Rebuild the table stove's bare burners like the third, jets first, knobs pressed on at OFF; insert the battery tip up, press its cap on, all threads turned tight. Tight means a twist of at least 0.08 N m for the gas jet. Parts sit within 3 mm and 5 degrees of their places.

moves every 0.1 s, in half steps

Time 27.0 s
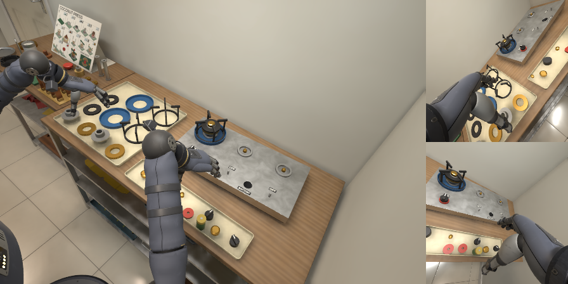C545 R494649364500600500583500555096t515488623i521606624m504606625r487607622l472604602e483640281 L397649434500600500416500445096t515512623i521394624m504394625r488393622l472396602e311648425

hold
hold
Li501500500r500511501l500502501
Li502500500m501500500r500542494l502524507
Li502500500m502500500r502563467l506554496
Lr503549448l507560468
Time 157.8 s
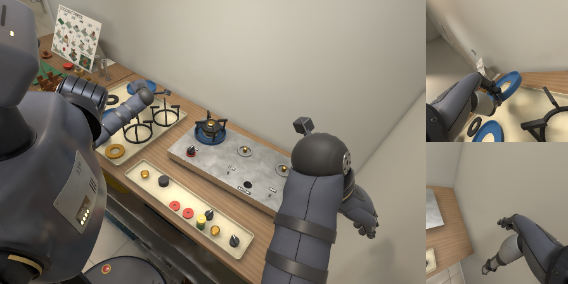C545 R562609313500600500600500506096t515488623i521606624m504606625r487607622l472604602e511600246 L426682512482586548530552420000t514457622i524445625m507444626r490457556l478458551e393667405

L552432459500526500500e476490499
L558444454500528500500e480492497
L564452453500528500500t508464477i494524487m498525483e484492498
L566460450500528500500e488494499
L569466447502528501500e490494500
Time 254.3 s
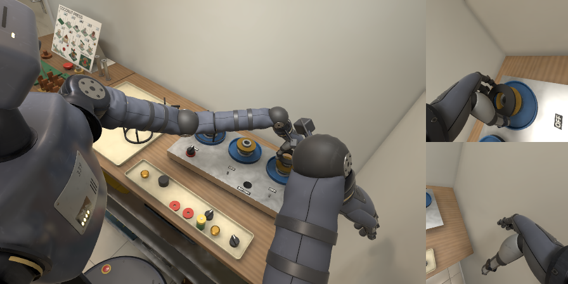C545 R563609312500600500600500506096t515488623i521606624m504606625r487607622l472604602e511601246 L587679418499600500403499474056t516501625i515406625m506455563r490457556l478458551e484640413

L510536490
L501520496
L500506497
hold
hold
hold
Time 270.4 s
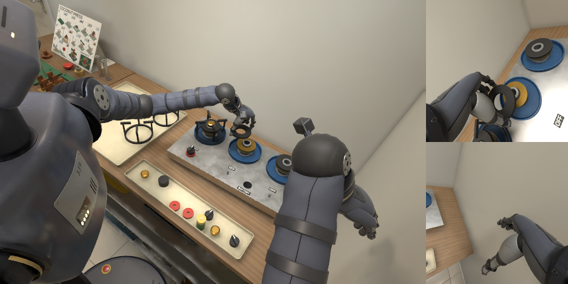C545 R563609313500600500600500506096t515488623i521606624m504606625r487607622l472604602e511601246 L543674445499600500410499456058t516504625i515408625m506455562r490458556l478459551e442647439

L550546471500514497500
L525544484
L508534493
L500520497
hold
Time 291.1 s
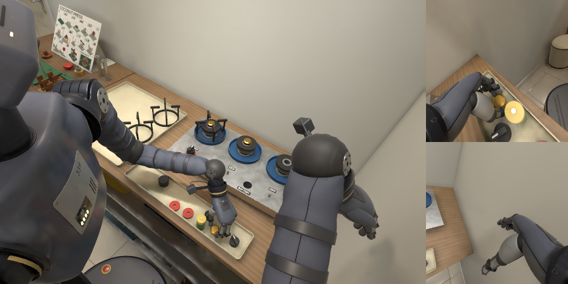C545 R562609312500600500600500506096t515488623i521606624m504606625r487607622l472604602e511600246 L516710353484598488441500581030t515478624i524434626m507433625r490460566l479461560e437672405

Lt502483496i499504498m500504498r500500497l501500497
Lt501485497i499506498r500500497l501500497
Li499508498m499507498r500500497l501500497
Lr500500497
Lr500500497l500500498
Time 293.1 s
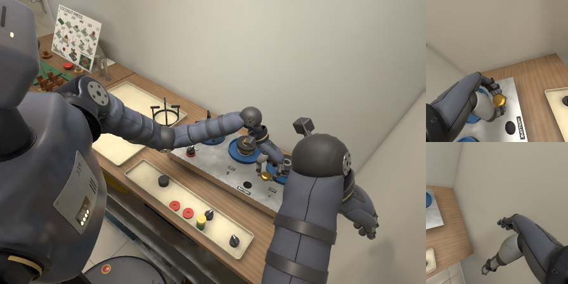C545 R562609313500600500600500506096t515488623i521606624m504606625r487607622l472604602e511601246 L561673391495598480403500523027t515475624i524434625m506433625r490458556l478458551e466659410

L587496587501456498500
L587502587501456498500
L583508586503454500500
L573516579503454500500
L562522568501458498500
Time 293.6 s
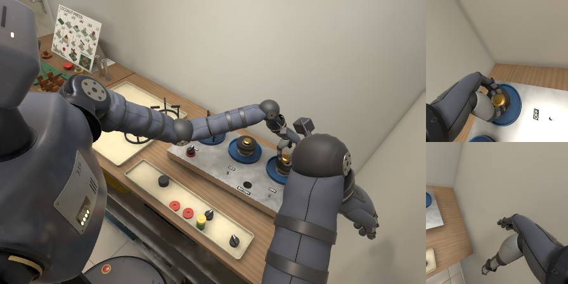C545 R562609313500600500600500506096t515488623i521606624m504606625r487607622l472604602e511601246 L583675414503598480402499481027t515475624i524434625m506433625r490458556l478458551e480648409

L538530542501474498500
L518530519503488500500
L505520506
hold
L498502499501500498500
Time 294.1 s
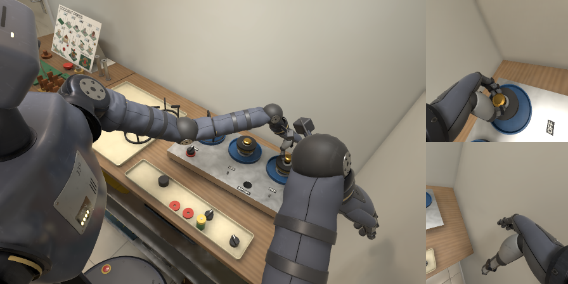C545 R562609313500600500600500506096t515488623i521606624m504606625r487607622l472604602e511601246 L587679418505598481404500472027t515475624i524434625m506433625r490458556l478458551e484644408

hold
L500500500
hold
hold
L503500500
L506504499
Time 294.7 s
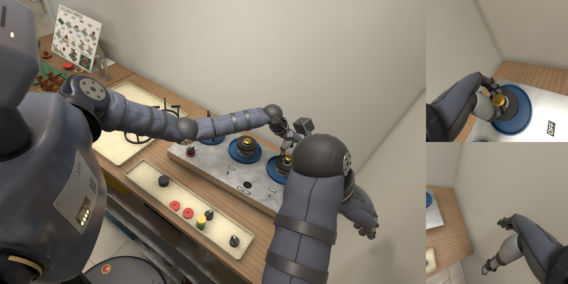C545 R562609313500600500600500506096t515488623i521606624m504606625r487607622l472604602e511601246 L588680418506598481404500472027t515475624i524434625m506433625r490458556l478458551e484644407

L503514500
L500524500
L498520499
L498510499
L500502500
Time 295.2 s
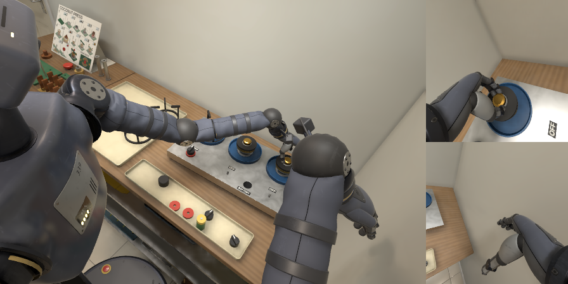C545 R562609313500600500600500506096t515488623i521606624m504606625r487607622l472604602e511601246 L588684418506598481404500473027t515475624i524434625m506433625r490458556l478458551e484645407

hold
hold
hold
L500502500t500493499i499504499m500503499
Lt500499500i500499500m500499500
Lt500501500i500498500m500498500
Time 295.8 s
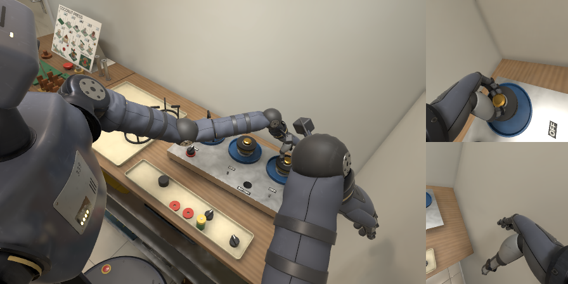C545 R562609312500600500600500506096t515488623i521606624m504606625r487607622l472604602e511601246 L588684418506598481404500472029t515477625i524433626m506433625r490458556l478458551e484645407

Lt500502500i500497500m500497500
Lt500503500i500496500m500496501
Lt500507500i500492500m500491501r500501502l500501501
Lt500505500m500490501r500503503l501503503
Lt500502500m501490501r500501506l500501504
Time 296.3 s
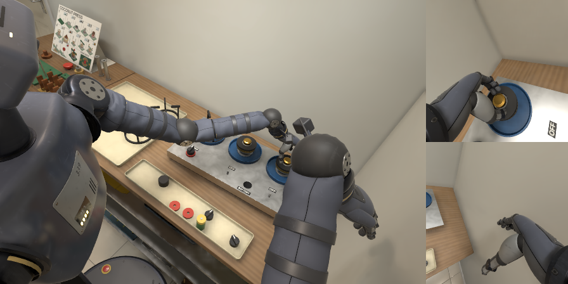C545 R562609312500600500600500506096t515488623i521606624m504606625r487607622l472604602e511601246 L588684418506598481404500472044t515483625i524425626m506425625r490460559l478460553e484645407

Lm501493501r500500504l500501503
Lm501495501r500500503l500499504
Lr500500502l501501504
Lr500500502
Lr500500502l501501502
Lm499498501r500500502
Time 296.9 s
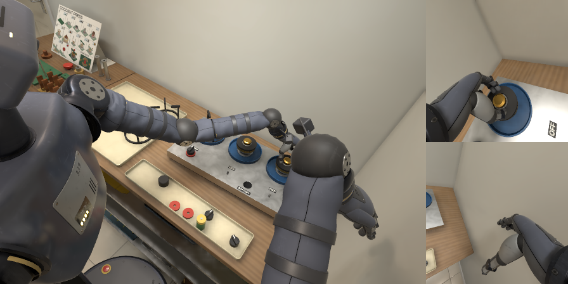C545 R562609312500600500600500506096t515488623i521606624m504606625r487607622l472604602e511601246 L588684418506598481404500472045t515483625i524424625m507422625r490460564l479461559e484645407

Lr500500502l500500501
L500488500t500491500i500509500m499507500
L500462500t500489500i500511500m500512500
L482442514t500495500i500506500m500512500
L449438537503502500500t500496500i500503500m500505500
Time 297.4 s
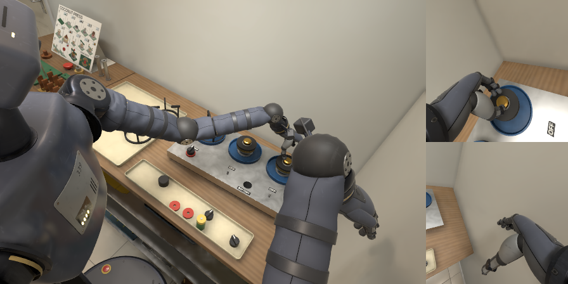C545 R563609313500600500600500506096t515488623i521606624m504606625r487607622l472604602e511601246 L588679418506598481404500473028t515474625i524433626m506431625r490460566l479461560e483645408

L419450556504502501500t500497499i500503499m500500499
L403466567503502502500t501492498i500505499m500502499r500500498l500500498
L399480572503502502500t500498500i500501500r500499500l501500500
L399486572503504502500t500495499i500502500m500504499r500500499l500500499
L399490569503504502500t500503501i500498501m500500501r500500501l500500501
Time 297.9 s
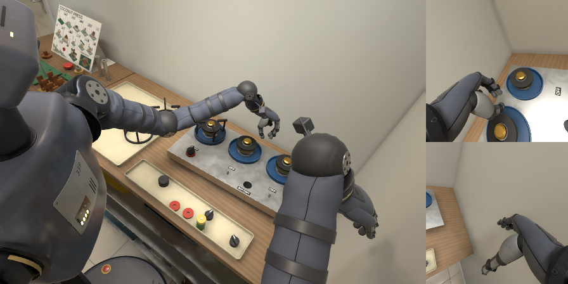C545 R562609313500600500600500506096t515488623i521606624m504606625r487607622l472604602e511601246 L562668437505599485403501474018t515469624i524436625m506436624r490460565l479461559e464651423

L398494570503502502500i500498500m500499501
L397496572503502502500t500504501
L398496570503502502500e420504532
L399500572503502502500e422504523
L399502572503502502500
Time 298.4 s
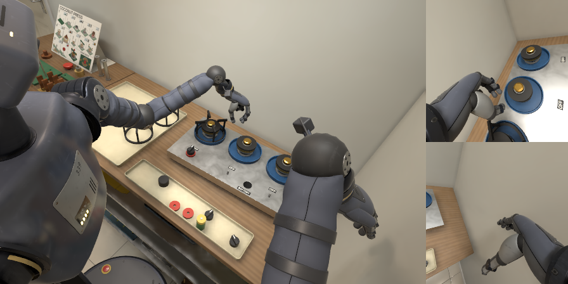C545 R562609313500600500600500506096t515488623i521606624m504606625r487607622l472604602e511600246 L534667457503599488403501476022t515472624i524435625m506435625r490460566l478461560e441653433

L399502569503502502500
L399504569504502501500
L401506570504502501500
L401506570503502502500
L401508570503502502500
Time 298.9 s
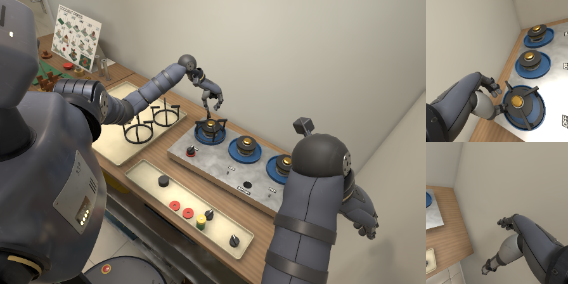C545 R562609313500600500600500506096t515488623i521606624m504606625r487607622l472604602e511600246 L506668476503600492402501478022t515472624i524435625m506435625r490460566l478461560e422653436

L401512570503502502500
L399514569505502504500
L399516569
L402518568504502501500
L402520568504502501500
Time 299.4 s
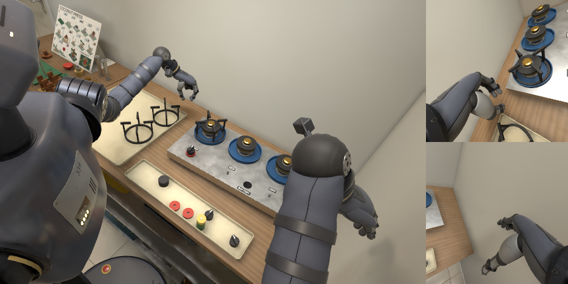C545 R562609313500600500600500506096t515488623i521606624m504606625r487607622l472604602e511600246 L478672496502600495402501480022t515472624i524435625m506435625r490460566l478461560e409651436

L402526568506502502500
L403532567
L412538561503502502500
L427546552503502502500
L449548537504500501500
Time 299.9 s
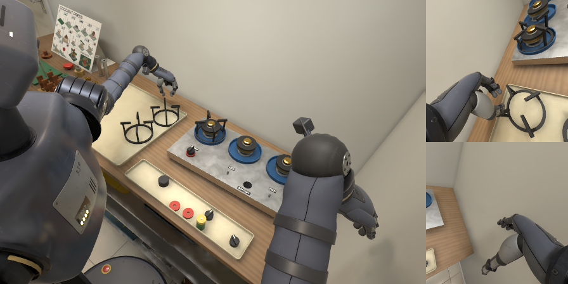C545 R562609313500600500600500506096t515488623i521606624m504606625r487607622l472604602e511600246 L453682513501600498402501482022t515472624i524435625m506435625r490460566l478461560e405645440

L475544516503500502500
L492532504
hold
hold
hold
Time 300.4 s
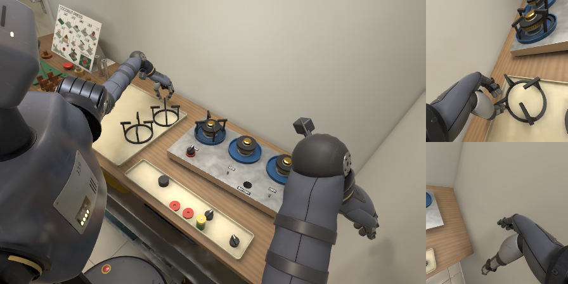C545 R562609312500600500600500506096t515488623i521606624m504606625r487607622l472604602e511600246 L450689516500600500402500482022t515472624i524435625m506435625r490460566l478461560e405645440

hold
L503516500501500498500
L504532501
L504534501
L503526500
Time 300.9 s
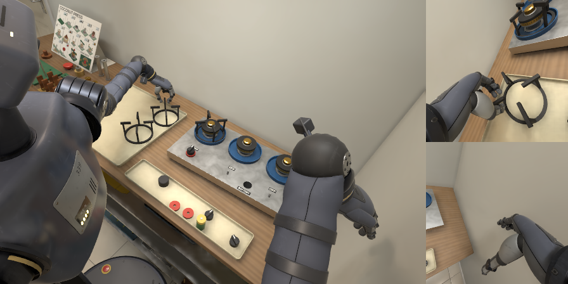C545 R562609313500600500600500506096t515488623i521606624m504606625r487607622l472604602e511600246 L451695516501600500402501482022t515472624i524435625m506435625r490460566l478461560e407646439

L501516498
L500504500
hold
hold
Lt500495500i500503500m500504500
Lt500494500i500504500m500505500
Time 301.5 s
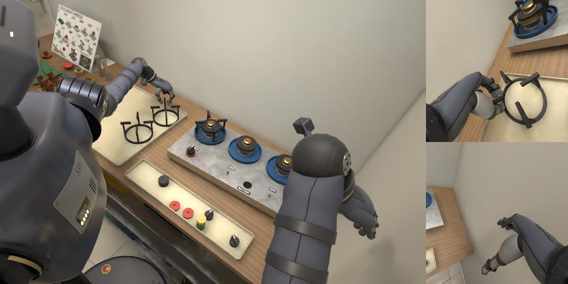C545 R562609313500600500600500506096t515488623i521606624m504606625r487607622l472604602e511600246 L451696516501600500402501482018t515469625i524436625m506437625r490460566l478461560e407647439

Li500504500m500505500
Lt500495500i500504500m500505500
Lt500496500i500504500m500505500
Lt500495500i500504500m500505500
Lt500495500i500505500m500501500
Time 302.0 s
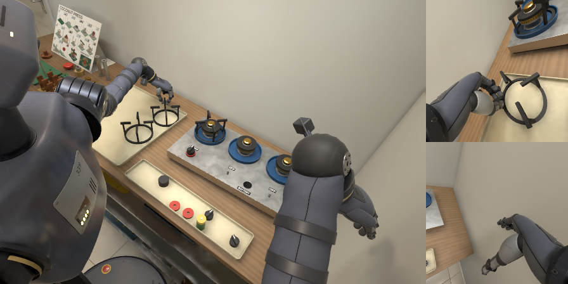C545 R562609313500600500600500506096t515488623i521606624m504606625r487607622l472604602e511600246 L451696516501600500402501482006t515463625i524442625m506443626r490460566l478461560e407647439

Lt500500499i500505500
Lt500497499i500501500m500503499
Lt502479492i498508496m499512495r500500499l500500499
Lt505462481i496516492m499519490r500500497l501500497
Lt507453469i495522488m498523485
Lt507454470m499523485r500500497l501499497
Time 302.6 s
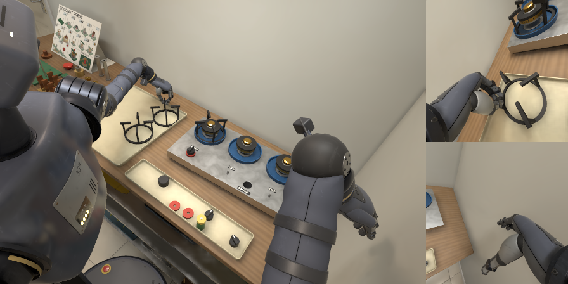C545 R562609313500600500600500506096t515488623i521606624m504606625r487607622l472604602e511600246 L451696516501600500402501482002t515461624i523444625m505445626r490460563l479461557e407647439

Lr500500497
Lr500500497l500500498
Lr500500497l500500498
hold
L498496499r500499497l500499498
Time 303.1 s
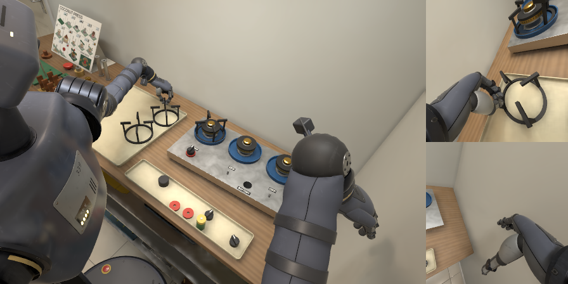C545 R562609313500600500600500506096t515488623i521606624m504606625r487607622l472604602e511600246 L451696516501600500402501482001t515461624i524444625m507445625r490460559l479460554e407647439

L500482500
L500464500
L501444498r499499499l500499498
L502428497
L506416495
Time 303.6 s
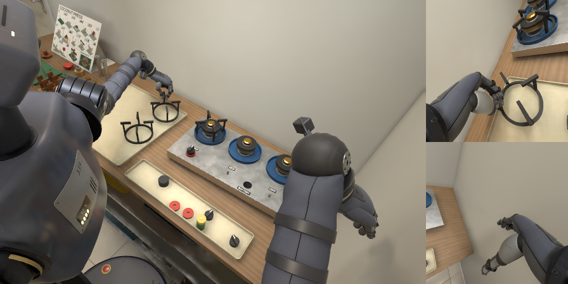C545 R562609313500600500600500506096t515488623i521606624m504606625r487607622l472604602e511600246 L451685516501600500402501482001t516461624i524444625m506445625r490458557l478458551e405645440

L513414490i495523488m498522486r500498499
L523416483
L531418476
L539426472
L547434465
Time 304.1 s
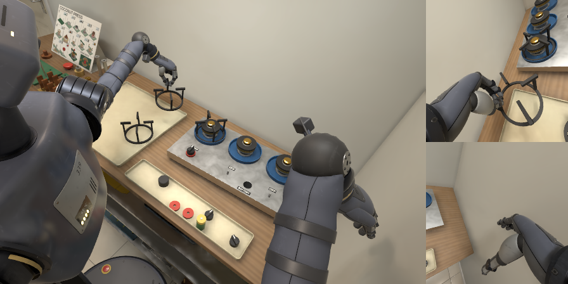C545 R562609313500600500600500506096t515488623i521606624m504606625r487607622l472604602e511600246 L457665512500600501402501482001t516461624i524444625m506445625r490457556l478458551e404642442

L553442460500498500500
L560450458
L564458456
L565462454
L568470451
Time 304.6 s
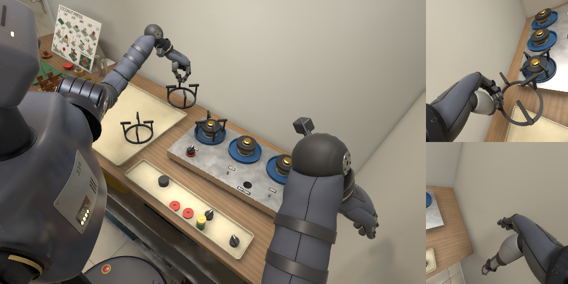C545 R562609313500600500600500506096t515488623i521606624m504606625r487607622l472604602e511600246 L473652501500600501402500481001t516461624i524444625m506445625r490457556l478458551e408641443

L568476451
L568480451498498499500
L569484450t505456471m498522487
L572488449
L572490449
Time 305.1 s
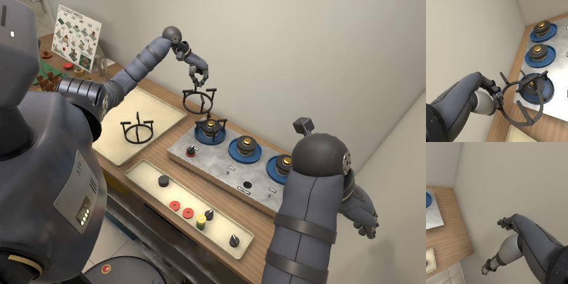C545 R562609313500600500600500506096t515488623i521606624m504606625r487607622l472604602e511600246 L494647486500600501402500480001t516461624i524444625m507445625r490457556l478458551e414639446

L569494450498500499500
L569496450
L571498451
L571500451
L569504450498498499500
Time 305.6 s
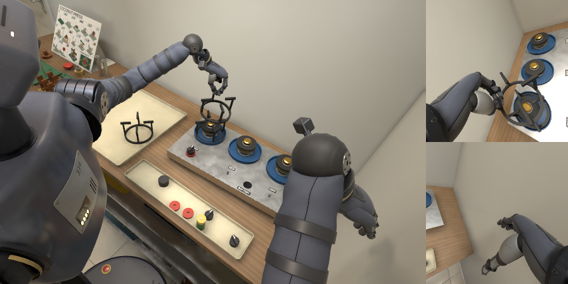C545 R562609313500600500600500506096t515488623i521606624m504606625r487607622l472604602e511600246 L514647472500600501402500480001t516461624i524444625m507445625r490457556l478458551e422635449

L569506450
L571508451
L571510451
L569512452
L568514451
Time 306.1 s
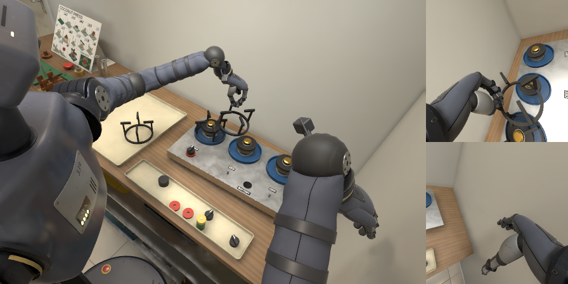C545 R562609313500600500600500506096t515488623i521606624m504606625r487607622l472604602e511600246 L533651459499600501402499479001t516461624i524444625m507445625r490457556l478458551e436632450

L561514456
L553516460498498499500
L543516467
L532518474
L518518486
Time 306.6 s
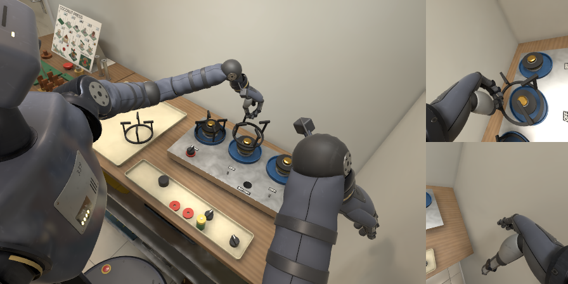C545 R563609313500600500600500506096t515488623i521606624m504606625r487607622l472604602e511600246 L547656449499600500402499478001t516461624i524444625m507445625r490457556l478458551e449636444

L504516495
L498510499
hold
L498496499498500499500
hold
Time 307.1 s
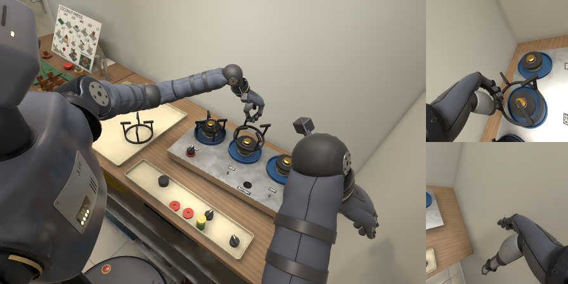C545 R562609313500600500600500506096t515488623i521606624m504606625r487607622l472604602e511600246 L548659448500600500402500478001t516461624i524444625m507445625r490457556l478458551e449638443

hold
hold
hold
hold
hold
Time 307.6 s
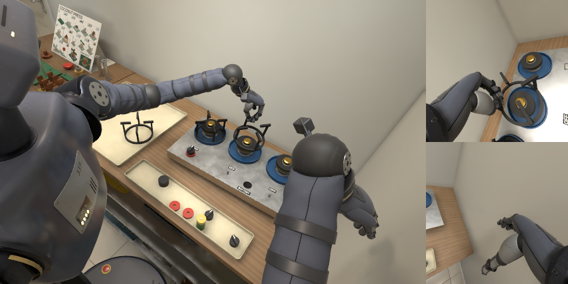C545 R562609313500600500600500506096t515488623i521606624m504606625r487607622l472604602e511600246 L548659448500600500402500478001t516461624i524444625m507445625r490457556l478458551e449638443

hold
hold
L497504500498506499500
L495516504498512499500
L498528503
L499536502t504456472m498522487
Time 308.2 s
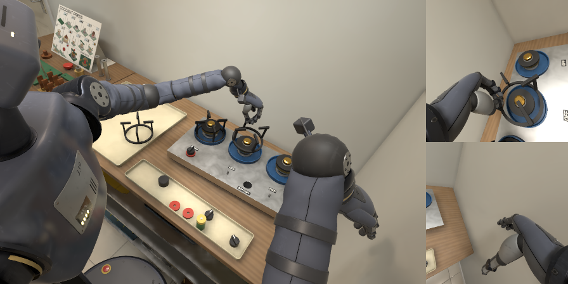C545 R562609313500600500600500506096t515488623i521606624m504606625r487607622l472604602e511600246 L548663449500600499401500483001t516461624i524444625m507445625r490457556l478458551e447638443

L498540499
L500538497
L500538497500502500500
L497538500498502499500
L494534508495500496500
